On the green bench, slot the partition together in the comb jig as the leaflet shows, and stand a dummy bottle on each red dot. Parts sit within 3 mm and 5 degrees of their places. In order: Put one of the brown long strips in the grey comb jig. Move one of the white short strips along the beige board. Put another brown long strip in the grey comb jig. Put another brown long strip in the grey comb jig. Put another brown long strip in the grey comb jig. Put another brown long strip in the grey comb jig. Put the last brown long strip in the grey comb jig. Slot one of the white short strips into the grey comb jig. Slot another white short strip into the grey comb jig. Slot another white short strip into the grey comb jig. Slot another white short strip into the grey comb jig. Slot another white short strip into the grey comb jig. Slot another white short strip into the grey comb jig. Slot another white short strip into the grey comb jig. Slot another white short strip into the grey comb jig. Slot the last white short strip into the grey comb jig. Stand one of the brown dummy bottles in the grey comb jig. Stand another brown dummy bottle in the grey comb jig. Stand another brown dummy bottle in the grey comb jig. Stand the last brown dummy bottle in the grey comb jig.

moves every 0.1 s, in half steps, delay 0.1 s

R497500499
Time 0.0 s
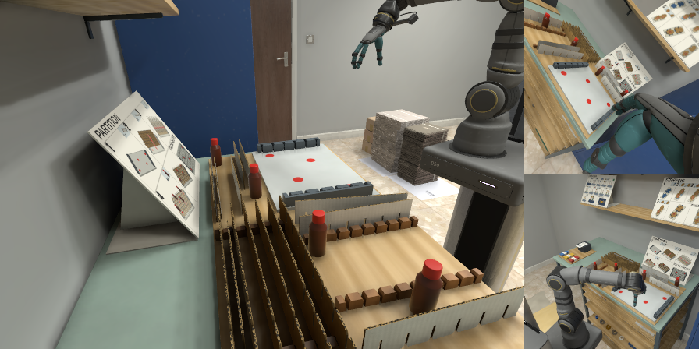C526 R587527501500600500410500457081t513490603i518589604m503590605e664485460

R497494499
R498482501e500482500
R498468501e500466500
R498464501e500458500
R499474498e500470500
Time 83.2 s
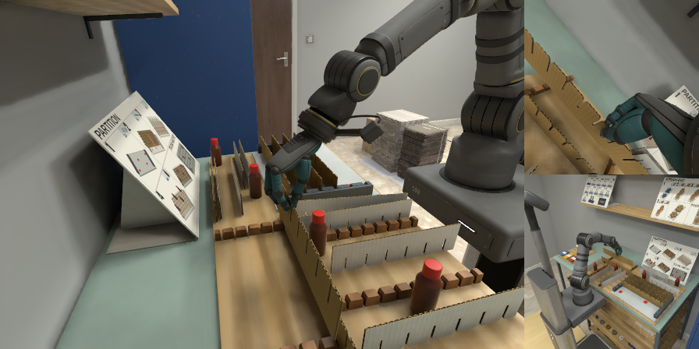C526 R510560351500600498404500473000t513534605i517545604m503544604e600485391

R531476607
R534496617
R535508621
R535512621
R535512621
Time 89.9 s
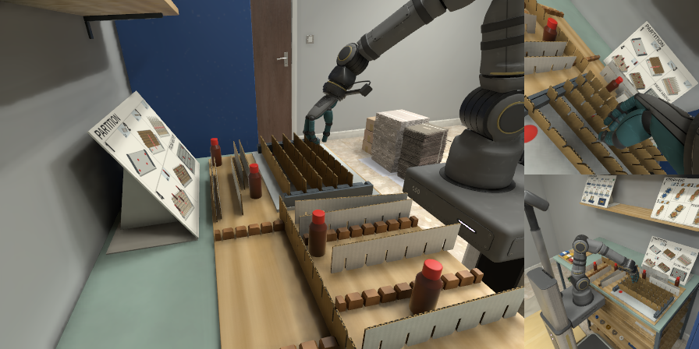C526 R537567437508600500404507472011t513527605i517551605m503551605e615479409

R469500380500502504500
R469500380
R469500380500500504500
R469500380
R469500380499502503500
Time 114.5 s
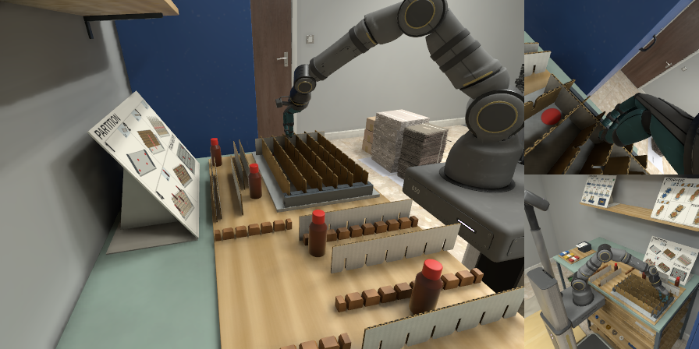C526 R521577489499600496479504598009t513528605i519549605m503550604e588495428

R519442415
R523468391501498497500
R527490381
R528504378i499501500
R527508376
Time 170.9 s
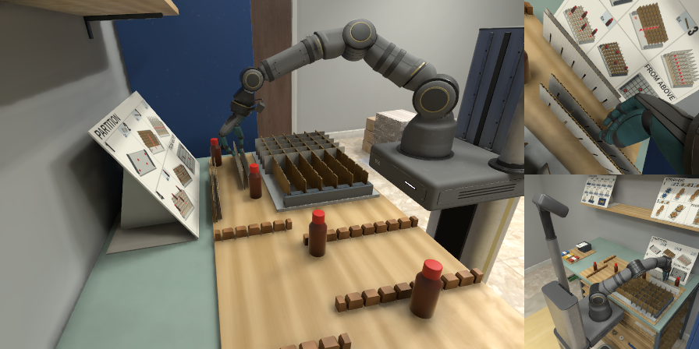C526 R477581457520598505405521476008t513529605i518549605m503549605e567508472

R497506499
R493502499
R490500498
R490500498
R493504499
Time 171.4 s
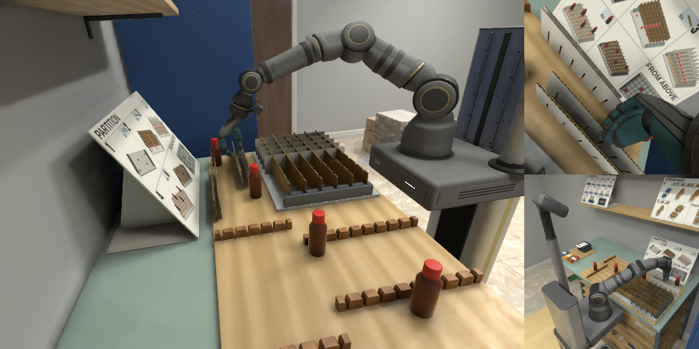C526 R476582456520598505405521476008t513529605i518549605m503549605e566509472

R497508499
R500514500
R503516501
R501512502
hold
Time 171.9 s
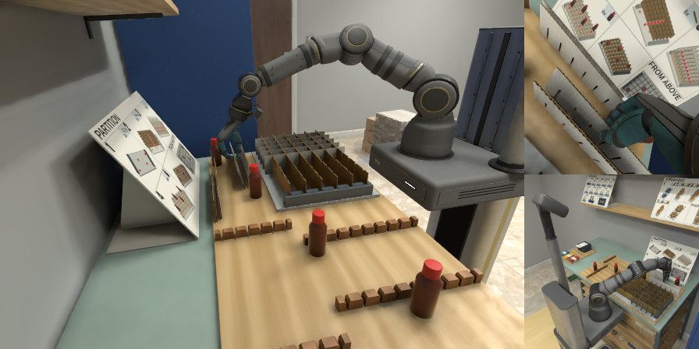C526 R476584456520598505405521476008t513529605i518549605m503549605e565511472

hold
hold
Rt500505499i500494499m500495498
hold
Rm500496499
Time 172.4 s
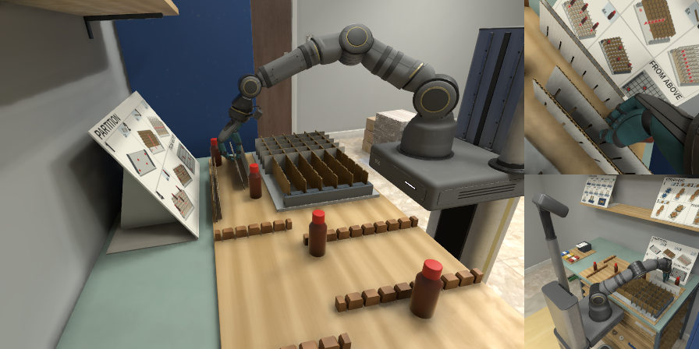C526 R476585456520598505405521476003t513531604i518547605m503547604e565511472

Rt500504500i500497500m500498500
Rt500506499i499496499m500497500
Rt500509499i499494499m501496500
Rt501510497i499493498m501495499
Rt501512496i499493497m501495498
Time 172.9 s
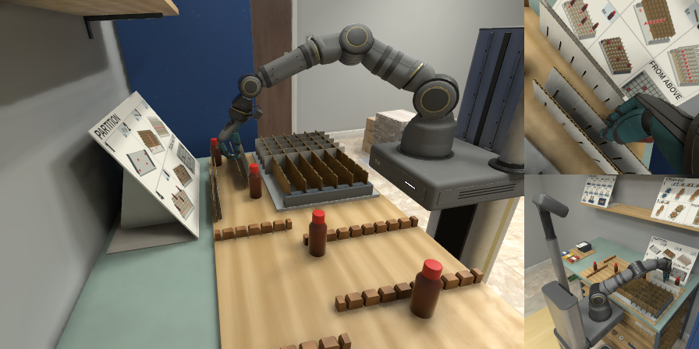C526 R476585456520598505405521476000t513533605i517544605m504544605e565511472

Rt501513494i500493496m500495496
hold
hold
hold
hold
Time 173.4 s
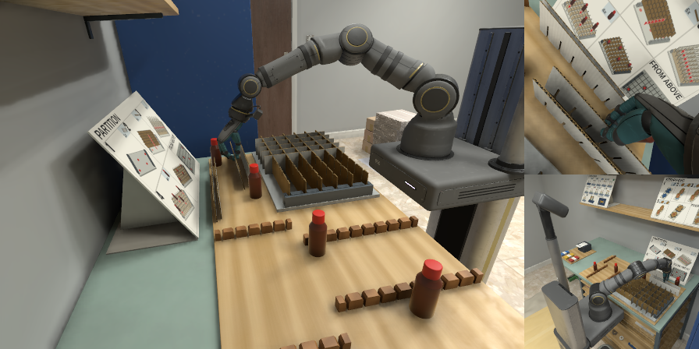C526 R476585456520598505405521476000t513533604i518544604m504544604e565511472

R500480500
R500458500
R500426500
R502408499
R507396497
R516400497500502500500
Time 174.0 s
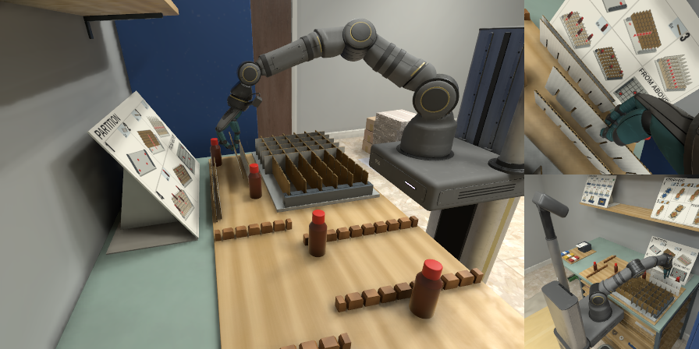C526 R476574456520598505405521476000t513533604i518544604m504544604e567507471

R526426494498516501500
R534454493499530503500
R541480489500542504500
R548492488503544505500e554446474
R554498488503546505500
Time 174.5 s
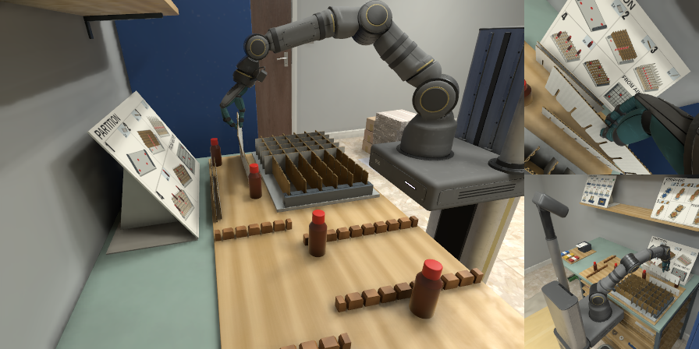C526 R481559455519598502402519491000t513533604i518544604m504544604e575496468

R554500488501546506500
R556500487501544506500
R556500487501544506500
R556500487502544504500
R555500485502546504500
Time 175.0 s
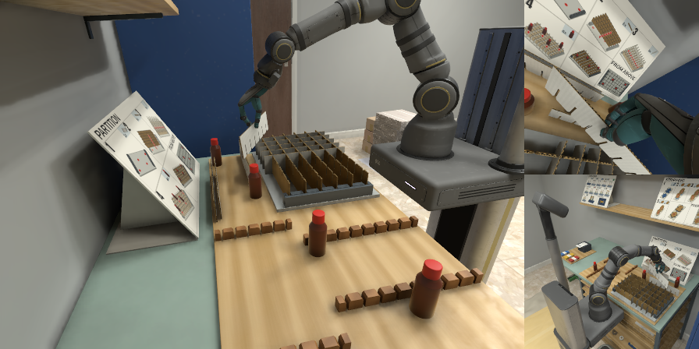C526 R494559451513599497404513526000t513533604i518544604m504544604e588486459

R553500486502546504500
R553500486503546505500
R554500488504544505500
R556500487504544503500
R555500485505544502500
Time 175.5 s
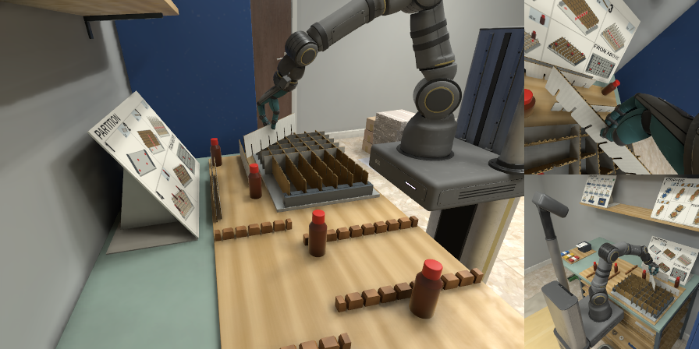C526 R506559448508600495419509558000t513533604i518544604m504544604e597481451

R555500485505546502500
R553500486505546502500
R554500488505546502500
R553502486505544502500
R553502486505544502500
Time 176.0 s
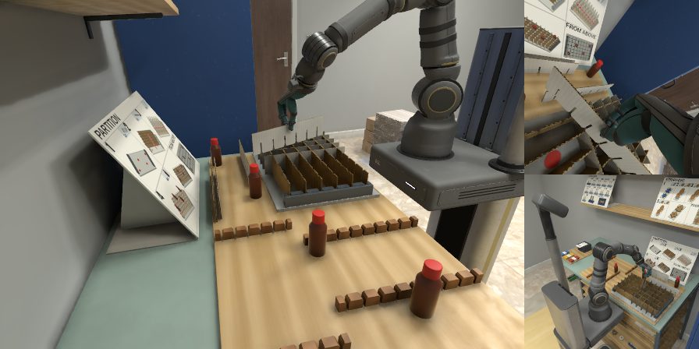C526 R518559445504600497444505583000t513533604i518544604m504544604e602480448

R553502486505544502500
R549504487505542502500
R536512492504532503500
R522520494503518501500
R510518497500508500500
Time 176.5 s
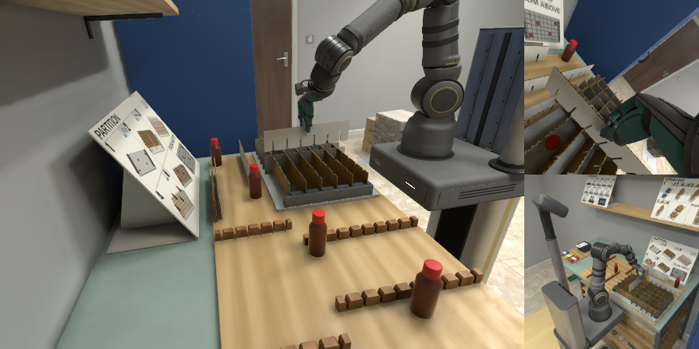C526 R530560442501600500473500596000t513533604i518544604m504544604e604480446

hold
hold
hold
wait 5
R496516502496500497500
R495530503492500497500
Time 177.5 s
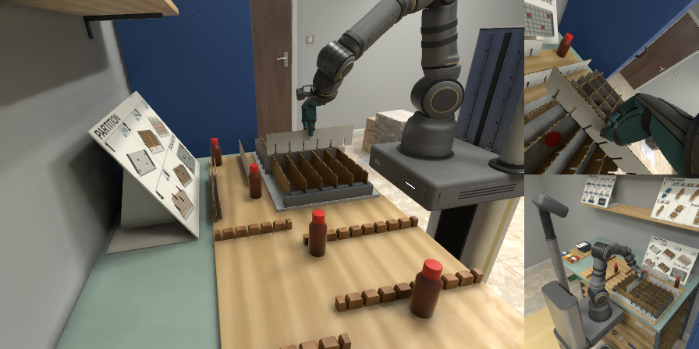C526 R531562441501600500477500597000t513533604i518544604m504544604e603480446

R496540502
R499538503
R501538502
R498540501
R498538501
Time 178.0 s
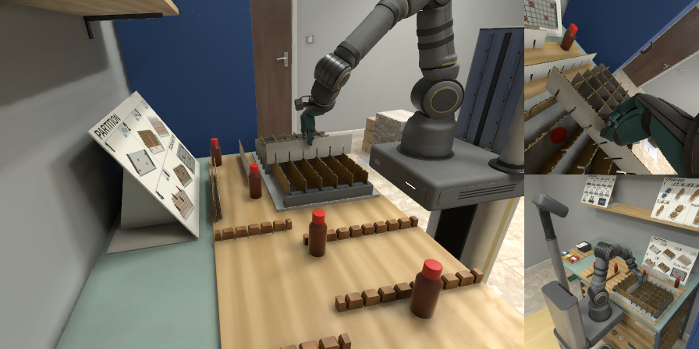C526 R531570441502600497477504597000t513533604i518544604m504544604e599481447

R498534501
R499534503
R501538502
R500536500
R500528500e479508508
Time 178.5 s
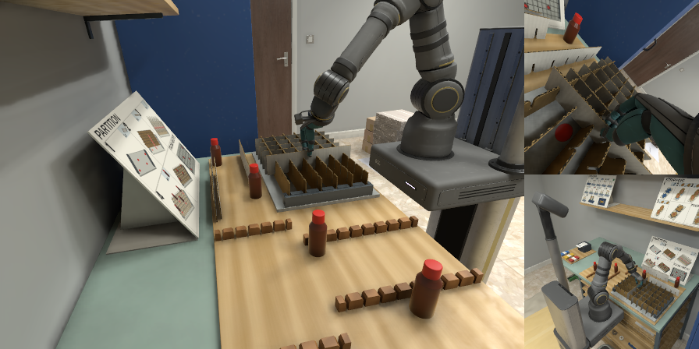C526 R531579441502600497477504597000t513533604i518544604m504544604e593482447

hold
R499506503
hold
hold
Rt499501500i499500500m499500500
Rt500501500i499500500m499500500
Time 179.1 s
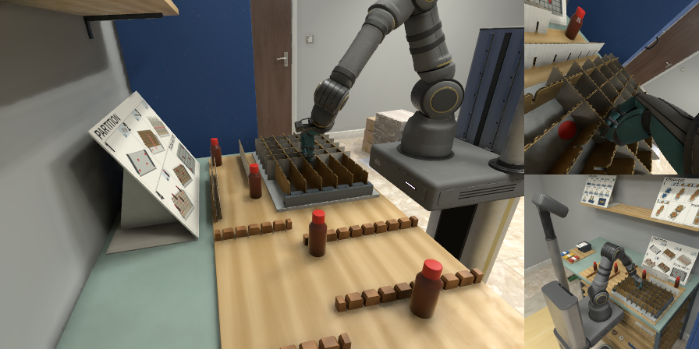C526 R531582441502600497477504597000t513532605i518545604m503544604e591484448

Rt500500499i500501500m500501500
R500500500t500500499
R500494500t500499500i501502500m500502500
R498480501t500498500i501502500m500503500
R487452506t500497500i500503500m501503500
R477428509500498500500t500497500i500503500m501503500
R470434512500484500500i500503501m500503501
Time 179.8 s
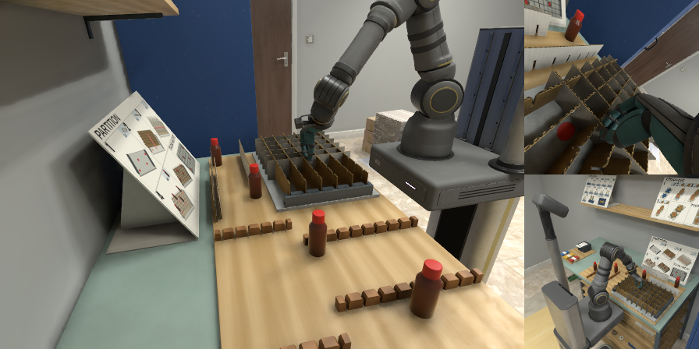C526 R530579441502600497477504597005t513530604i518547604m504547604e593483448

R468456513500470500500i500503501m499503501
R467476514501460502500t500499500
R464486513501456502500
R462494514501454502500
R457498516501454502500
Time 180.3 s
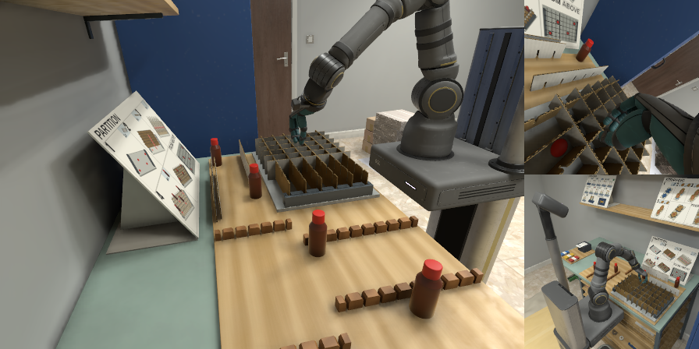C526 R523569444502600497456503590011t513527604i518551605m503551605e599481448

R455504517501454502500
R453506518501456502500
R451506519501456502500
R451506519500456500500
R451506519500454500500
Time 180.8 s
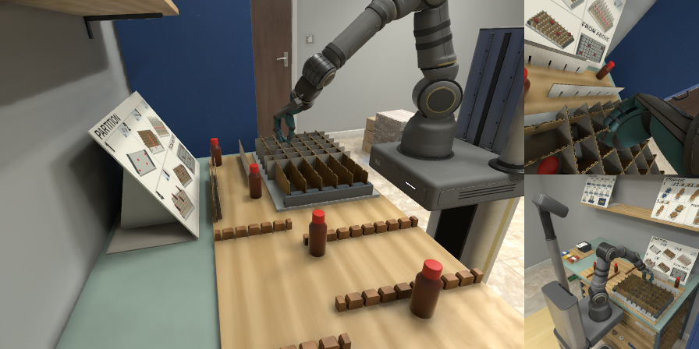C526 R513570448502600499427502569012t513527604i518551605m503551605e598481450

R451506519501454502500
R451506519499454503500
R451506519499456503500
R452506521499456503500
R452506521499456503500
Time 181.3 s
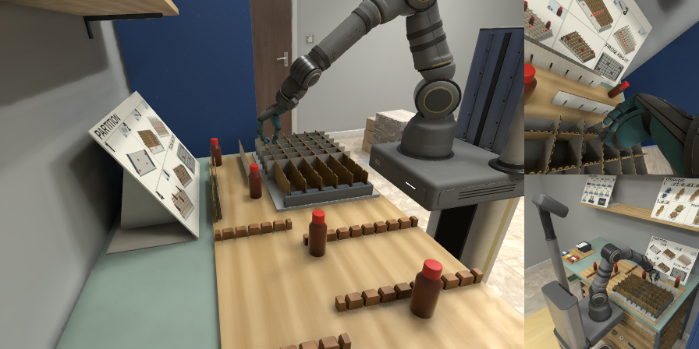C526 R502571452502600500408502539012t513527604i518551605m503551605e593483454

R453506518499454503500e470524559
R453506518501454502500
R451506519501454502500
R451508519498454501500
R453508518498456501500
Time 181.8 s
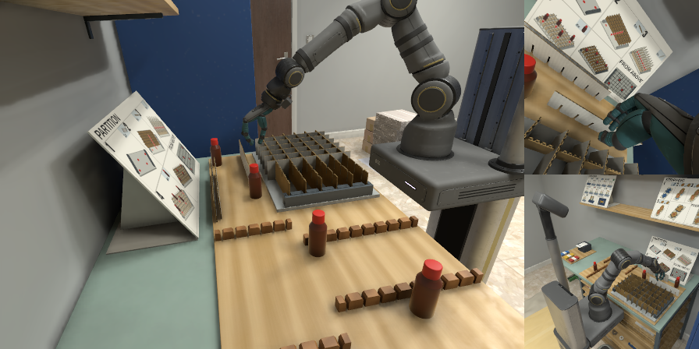C526 R492573456501600501400501504012t513527604i518551605m503551605e586489467

R458510518498458501500
R468516513499468503500
R479522508499480503500
R491518504
hold
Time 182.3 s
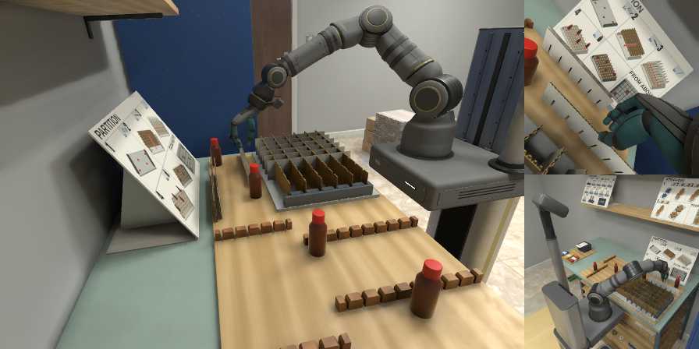C526 R483576459500600500403500476012t513527604i518551605m503551605e580501482

hold
hold
hold
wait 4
R502508499
R502516499
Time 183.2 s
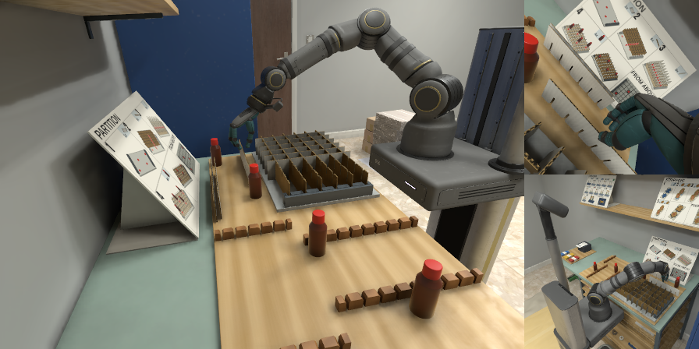C526 R483577460500600500403500475012t513527604i518551605m503551605e579501482

R502526499
R500528500
R500528500
R500524500
R500516500
